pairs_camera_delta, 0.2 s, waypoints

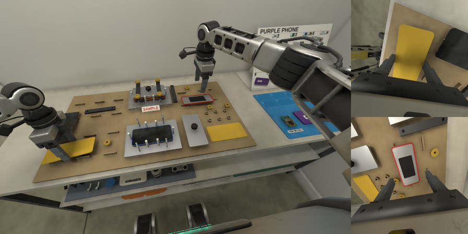R 112 -152 607, 0 65 76, -16 -75 64, 82. L -375 108 464, 3 77 64, -30 -61 74, 73. Base. Head -10 50. Camera 475, 0 -64 -77

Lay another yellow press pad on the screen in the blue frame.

R: position x=+0 y=+0 z=+0 | L: position x=+5 y=-28 z=-31 rotation rx=+0.2 ry=+0.0 rz=+0.0 grip=-11 | base forward=+0 left=+0 turn_left=+0.0
